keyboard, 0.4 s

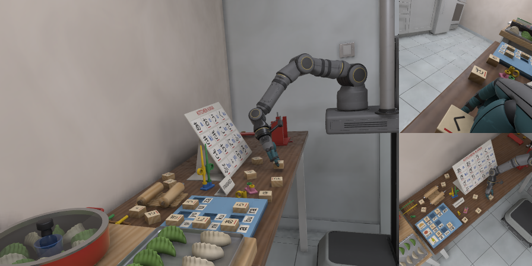R 271 367 1225, 36 93 -12, -32 0 -95, 22, tips 13 13 104, 13 59 105, 6 37 59. Base. Camera 404, -2 18 98, 99 10 0

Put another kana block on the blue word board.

> a19 r24 e13 x15 index -1 -1 0 middle 0 0 -2
